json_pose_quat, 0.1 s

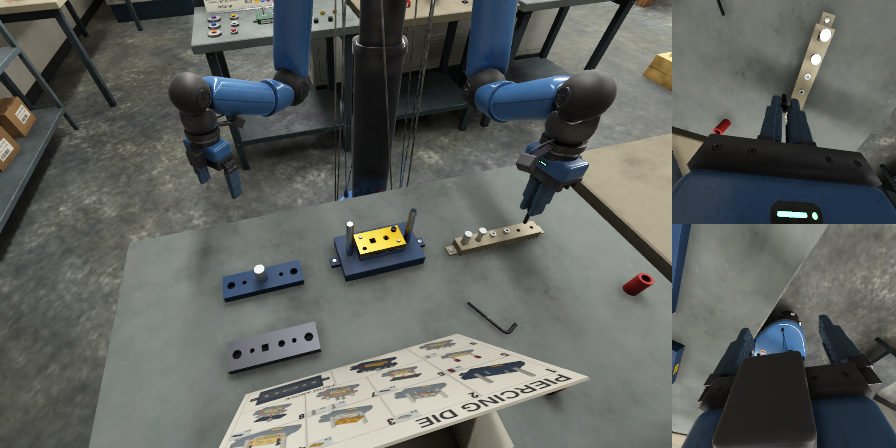R 428 -416 117, 6 -4 -100, -50 -87 0, 94. L 540 268 154, 14 2 -99, -93 -33 -14, 12. Base. Camera 989 -113 645, -64 -3 -77, -2 100 -3
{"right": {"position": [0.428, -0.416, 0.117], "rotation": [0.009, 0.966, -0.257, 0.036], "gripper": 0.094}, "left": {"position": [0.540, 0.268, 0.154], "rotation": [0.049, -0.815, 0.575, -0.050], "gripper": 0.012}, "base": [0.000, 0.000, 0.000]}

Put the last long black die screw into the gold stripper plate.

{"left": {"position": [0.560, 0.224, 0.167], "rotation": [0.044, -0.828, 0.555, -0.064], "gripper": 0.000}}
